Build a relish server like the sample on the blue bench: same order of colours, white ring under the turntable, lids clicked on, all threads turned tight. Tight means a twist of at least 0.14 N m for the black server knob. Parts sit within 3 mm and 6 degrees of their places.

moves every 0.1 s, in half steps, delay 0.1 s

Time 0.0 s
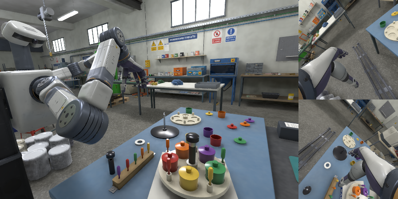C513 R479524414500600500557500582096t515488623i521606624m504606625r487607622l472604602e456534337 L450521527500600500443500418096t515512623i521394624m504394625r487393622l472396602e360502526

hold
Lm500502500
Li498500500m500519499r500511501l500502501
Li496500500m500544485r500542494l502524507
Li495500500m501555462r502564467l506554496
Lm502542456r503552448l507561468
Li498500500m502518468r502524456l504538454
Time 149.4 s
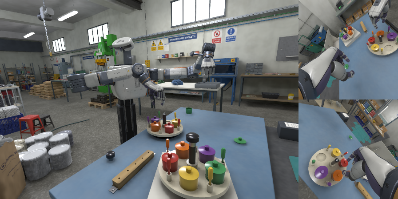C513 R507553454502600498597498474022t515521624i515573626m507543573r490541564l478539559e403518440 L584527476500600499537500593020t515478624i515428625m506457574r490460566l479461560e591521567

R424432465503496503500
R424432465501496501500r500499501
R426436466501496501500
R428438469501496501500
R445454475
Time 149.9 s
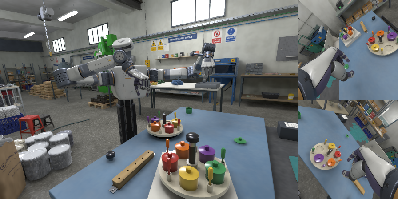C513 R486536445501600499598499478021t515521624i515573626m507543574r490540566l479539560e383512444 L584527476500600499537501593020t515478624i515428625m506457574r490460566l479461560e591521567

R463468482501498501500
R482482490
R490490493
hold
hold
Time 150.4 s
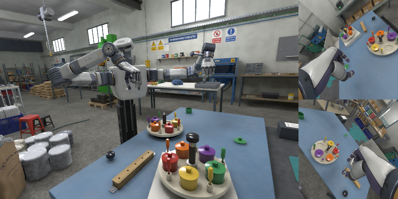C513 R477528441501600500598499480021t515521624i515573626m507543574r490540566l479539560e377511447 L584527476500600499537500593020t515478624i515428625m506457574r490460566l479461560e591521567

hold
B501498501
B505491504
B509482509
B514472514
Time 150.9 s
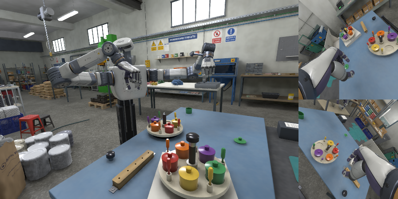C513 R477527439500600500598500481021t515521624i515573626m507543574r490540566l479539560e376511442 L583527475500600499536501593020t515478624i515428625m506457574r490460566l479461560e588521565

B518463518
B521454521
B523448524
B524444527
B525441528
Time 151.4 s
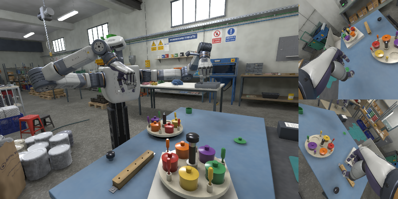C513 R472528421500600500599500488021t515521624i515573626m507543574r490540566l479539560e372511421 L575527465501600499529501596020t515478624i515428625m506457574r490460566l479461560e576521557

B524439528
B522438528
B520440528
B517445525
B514449523
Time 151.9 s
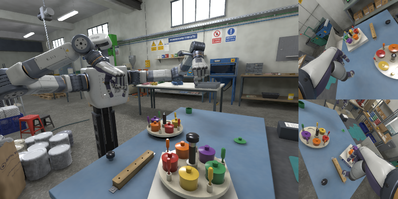C513 R464528396501600500600499499021t515521624i515573626m507543574r490540566l479539560e366511386 L562527451501600500518500598020t515478624i515428625m506457574r490460566l479461560e554521543

B511457519
B509465516
B506475511
B503486507
R503498506
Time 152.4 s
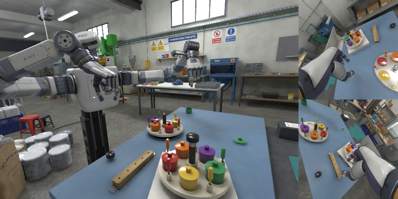C513 R459528382501600500600499505021t515521624i515573626m507543574r490540566l479539560e362511364 L553527443501600500512500599020t515478624i515428625m506457574r490460566l479461560e538521534

hold
hold
hold
hold
hold
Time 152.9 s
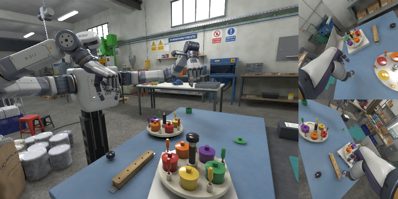C513 R460528383500600500600500505021t515521624i515573626m507543574r490540566l479539560e362511363 L554527444501600499512500599020t515478624i515428625m506457574r490460566l479461560e538521534

hold
hold
R501502501 L501502501
R500512500e500512500 L500512500e500512500
R499530499e500530500 L499528499e500530500
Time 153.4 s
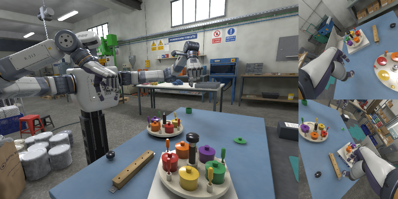C513 R460528383501600500600499505021t515521624i515573626m507543574r490540566l479539560e362511363 L554528444501600499512500599020t515478624i515428625m506457574r490460566l479461560e537521534

R499544499e500542500 L500544500e500542500
R501552499e497546500 L501552499e500546503
R501550501e500546500 L501552499e500548503
R500544500e500544500 L500546500e500544500
R500540500e500542500 L499538501e500542500
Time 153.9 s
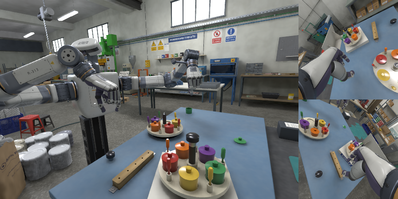C513 R460540383501600500600499505021t515521624i515573626m507543574r490540566l479539560e361521363 L554540444501600500512500599020t515478624i515428625m506457574r490460566l479461560e537532534

R500530500e503536500 L500528500e500536497
hold
L500502500
hold
hold
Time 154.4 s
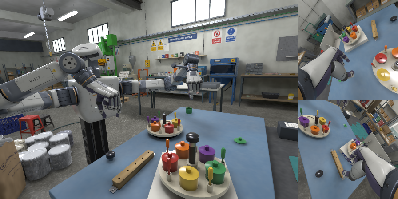C513 R460545383501600500600499505021t515521624i515573626m507543574r490540566l479539560e362528363 L554544444501600499512501599020t515478624i515428625m506457574r490460566l479461560e537538533

hold
L520514492500490500500t500501500i500499500
L541528485500478500500
L557540478500470500500
L567546474500464500500
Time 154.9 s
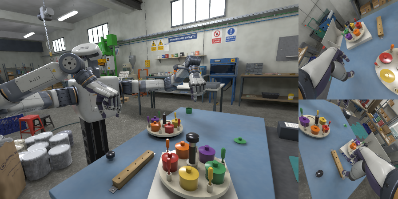C513 R460545383501600500600499505021t515521624i515573626m507543574r490540566l479539560e362528363 L559548442501600500502500600021t515479624i515428625m506457574r490460566l479461560e537539533

L571550473500462500500
L573548471499460499500
L571548473499460499500
L574548473499460499500
L573548471499462499500
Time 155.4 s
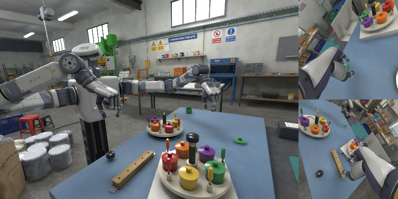C513 R460545383501600500600499505021t515521624i515573626m507543574r490540566l479539560e362528363 L578561435500600500467500595021t515479624i515428625m506457574r490460566l479461560e538542527

L573550471500462500500
L573550471500460500500
L573548471500460497500e495498449
L571546473500460497500
L574546473499460499500
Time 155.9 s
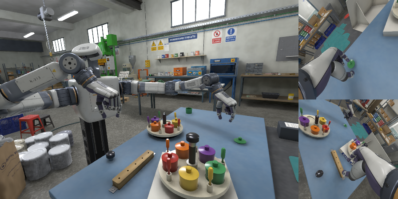C513 R460545383500600500600500505021t515521624i515573626m507543574r490540566l479539560e362528363 L597574427500600500437500577022t515479624i515428625m506457574r490460566l479461560e537544514

L570552471499460499500
L564554474500462497500
L544548482500472497500
L524538490500482497500
L513526496
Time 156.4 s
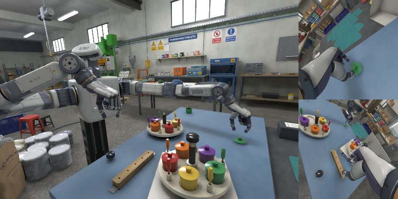C513 R460545383500600500600500505021t515521624i515573626m507543574r490540566l479539560e362528363 L612587422500600499417500555022t515479624i515428625m506457574r490460566l479461560e532543493

L507516499
hold
hold
L499500499
hold
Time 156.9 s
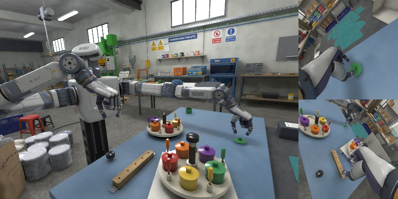C513 R460545383501600500600499505021t515521624i515573626m507543574r490540566l479539560e362528363 L613590421501600499415501553022t515479624i515428625m506457574r490460566l479461560e530544489

hold
L501514501501498501500t500495500i500504500
L499528501
L497534500500500503500
R500500500 L501530501t500497500i500504500
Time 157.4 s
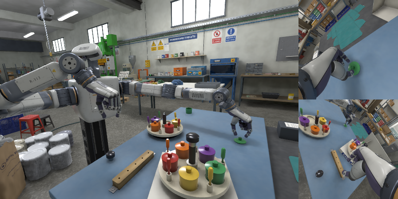C513 R460545383501600500600499505021t515521624i515573626m507543574r490540566l479539560e362528363 L613593421500600500415500553016t515475624i515431625m506457574r490460566l479461560e530545488

L500522500t500497500i500504500
L500514500t500497500
Lt500497500i500504500
Lt500496500i500504500
Li500504500
